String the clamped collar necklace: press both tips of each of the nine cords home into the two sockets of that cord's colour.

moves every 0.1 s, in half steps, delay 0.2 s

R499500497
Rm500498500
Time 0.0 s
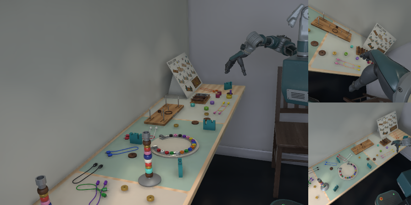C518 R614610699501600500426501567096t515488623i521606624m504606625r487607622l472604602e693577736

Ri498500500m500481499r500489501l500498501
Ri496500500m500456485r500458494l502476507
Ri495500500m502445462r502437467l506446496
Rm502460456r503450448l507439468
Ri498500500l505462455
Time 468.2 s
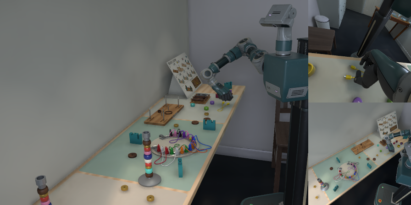C518 R610665737522595522572500431009t518530606i518564608m507543575r490540566l478539559e646581759

R506526494500494500500
R502528497
R501528498
R501522498
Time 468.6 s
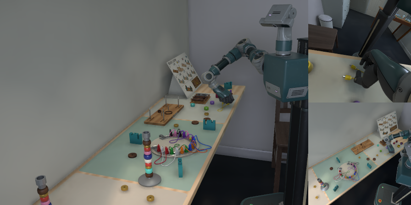C518 R611670736520595524576500434009t518530606i518564608m507543575r490540566l478539559e645582759

R501516498
R501508498
hold
hold
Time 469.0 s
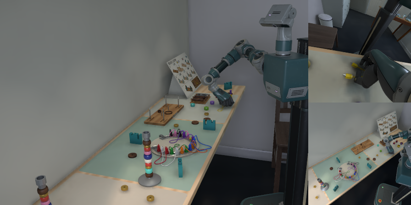C518 R611674736520595524575500434009t518530606i518564607m507543575r490540566l478539559e642583759

R501502498t500504501i501496501
hold
Rt500504500i500496500
Ri500495500
Rt499502500i500495500
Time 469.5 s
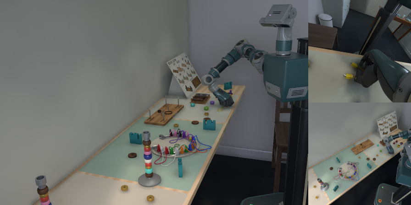C518 R611674736520595524575500434005t518532607i519561608m507543575r490540566l478539559e642583759

Rt499502500
Rt500503500i501496500
Ri501496500
Rt500503500i501496500
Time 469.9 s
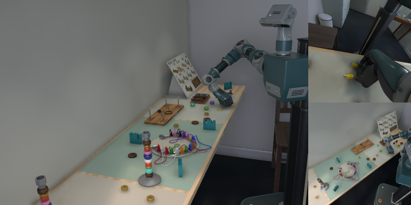C518 R611674736520595524575500434000t518535606i519556607m507543575r490540566l478539559e642583759

Rt500503500i500496500
Ri500496500
Rt499503501
Rt499504500i500496499
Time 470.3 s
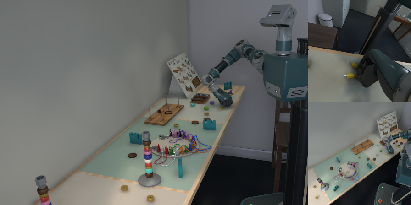C518 R611674736520595524575500434000t518537606i519552607m507544575r490540566l478539559e642583759

hold
Rt500505497i501495497m499500499
Rt501514491i503486490m500500497r500501498l501501498
Rt503523483i505479482r500500497
Rt504524482i506478480m500500497l501501497
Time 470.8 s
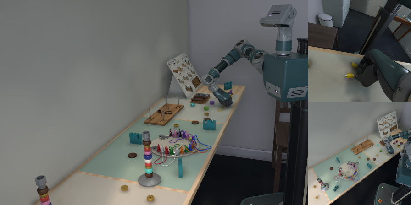C518 R611674736520595524575500434000t518539606i519550608m506543574r490540566l478539559e642583759

Rt503522484i505480483m500500497r500500497
Rt504524482i506478481m500500497r500500497l500500498
Rm500500497r500500497l500500498
Rm500500497r500500497l500500498
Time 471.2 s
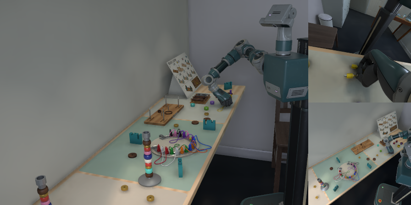C518 R611674736520595524575500434000t518540605i520549607m507544570r490540562l479540556e642583759

Rm500500497l500501498
Rt504525482m500500497r500501497l500501498
Rm500500497l500501498
Ri506478480l500501498
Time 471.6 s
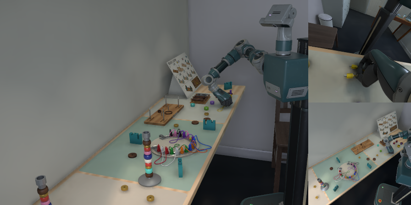C518 R611674736520595524575500434000t518540606i520549607m507544566r490540559l479541553e642583759

Rm500501498r499501499
hold
Rr499501499
R501500498r500502499
R501494498
R501484498
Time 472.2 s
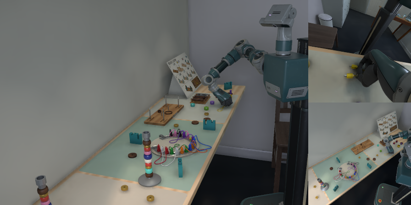C518 R611674736520595524575500434000t518540606i519549607m507545563r490542556l478542551e642583759

R501470498499500502500t504523483i506479481
R501456498498502503500t503520487i505482485m500501499r500501499l500500499
R501444498494504506500t502516490i503485489m500501498r500501498l500501498e536486497
R499434497491506508500t502512493i503488492
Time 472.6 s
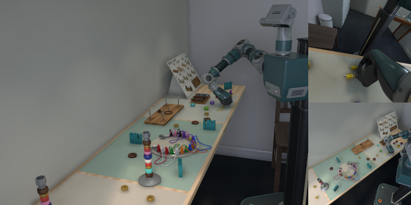C518 R611671736520595523575500434000t518540606i519550607m507545563r490543556l478542551e644582759

R498422499490508510500i503488491r499500500l501500500
R498410499486510513500m500500501l500499501
R497398498485512514500t502515491i503486489
R495386497483514518500t502518489i504484487m500499501
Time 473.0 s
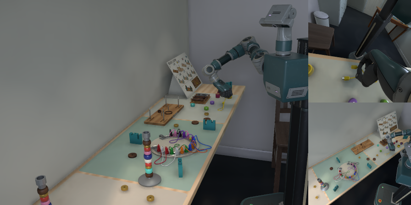C518 R610658735515597517573501431000t518540606i519550608m507546561r490544554l478543549e653578758

R495378497481516521500t503520486i505482484r500500501e563494485
R493374496479516525500t503522484i505480482
R492376491479516525500t504524482i506478480
R488384481479514525500t504525481i506477479
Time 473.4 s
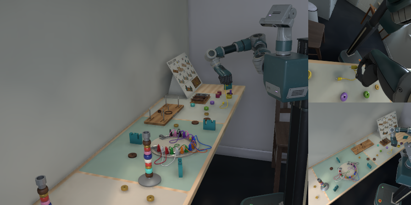C518 R609636735503600504566501425000t518540606i519550608m507545562r489544555l477542550e666574755

R484394472481514526500
R479404460483512525500
R474414449484508523500
R469426437485506522500
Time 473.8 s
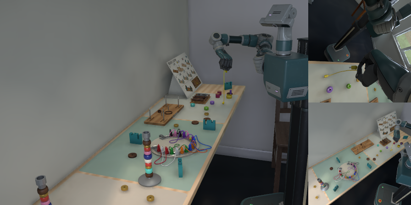C518 R605612731485598490557501418000t518540606i519550608m507545562r489544556l477542550e674575753

R463436426486504520500
R461446414487500518500
R458458403488498516500
R456468395490498513500e438504516
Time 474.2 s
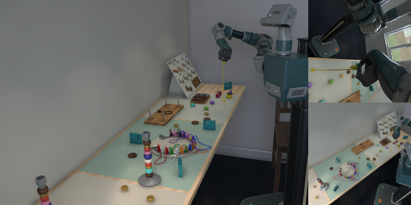C518 R599596719469593482553501415000t518540606i519550608m507545562r489544556l477542550e672576754

R453474388491498511500e422504516
R451480383493500508500e397514515
R452484378495502504500
R456486383497506501500
